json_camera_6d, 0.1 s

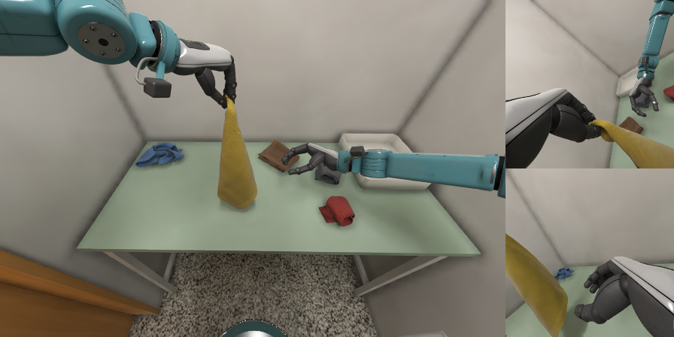R 112 -9 553, -89 44 14, -24 -69 68, 34, tips 15 22 124, 21 71 126, 4 72 125. L -56 -148 390, 18 42 89, -73 66 -17, 0, tips 16 -39 125, 21 -53 126, 4 -47 126. Base. Head -5 46. Camera 1365, 0 -69 -72
{"right": {"position": [0.112, -0.009, 0.553], "rotation": [-0.393, -0.573, -0.719, -0.238, -0.692, 0.681], "gripper": 0.034, "thumb": [0.015, 0.022, 0.124], "index": [0.021, 0.071, 0.126], "middle": [0.004, 0.072, 0.125]}, "left": {"position": [-0.056, -0.148, 0.390], "rotation": [0.663, 0.620, -0.420, -0.728, 0.665, -0.167], "gripper": 0.000, "thumb": [0.016, -0.039, 0.125], "index": [0.021, -0.053, 0.126], "middle": [0.004, -0.047, 0.126]}, "base": [0.000, 0.000, 0.000], "head": [-0.088, 0.803]}

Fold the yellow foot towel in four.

{"right": {"position": [0.111, -0.009, 0.553], "rotation": [-0.393, -0.573, -0.719, -0.238, -0.692, 0.681], "gripper": 0.035, "thumb": [0.015, 0.022, 0.124], "index": [0.021, 0.071, 0.126], "middle": [0.004, 0.071, 0.125]}, "left": {"position": [-0.055, -0.145, 0.388], "rotation": [0.582, 0.667, -0.465, -0.786, 0.608, -0.111], "gripper": 0.000, "thumb": [0.020, -0.074, 0.108], "index": [0.019, -0.029, 0.114], "middle": [0.005, -0.035, 0.119]}, "base": [0.000, 0.000, 0.000], "head": [-0.087, 0.803]}
